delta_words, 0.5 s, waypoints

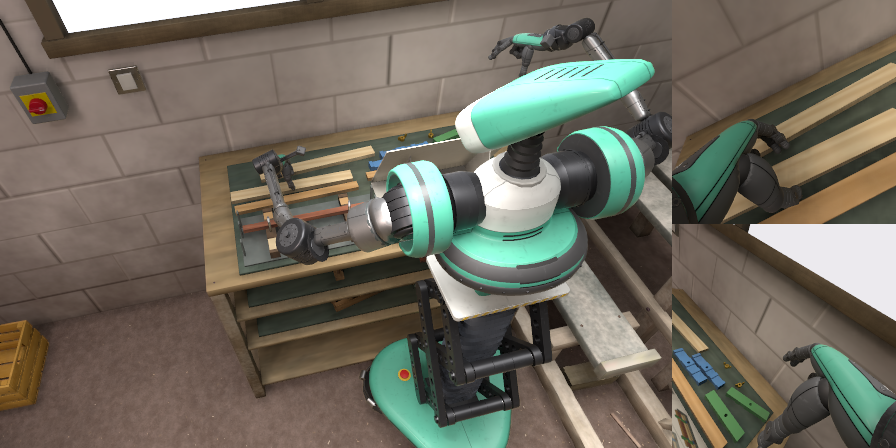R 478 790 1272, -30 95 8, -58 -25 78, 96, tips 15 -12 123, 24 105 124, 6 106 125, -10 40 66, -21 39 60. L -192 1089 1132, 27 96 6, 22 0 -97, 54, tips 15 -12 124, 24 -81 126, 6 -82 125, -10 -40 66, -21 -39 59. Base. Camera 1141, -3 76 65, 100 4 0

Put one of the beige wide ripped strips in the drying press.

R right 0t500500500i499500500r500500500l500500500 L down 26 away 2 tipaway 0t500500500i500500500m500500500l499500500 B500500500
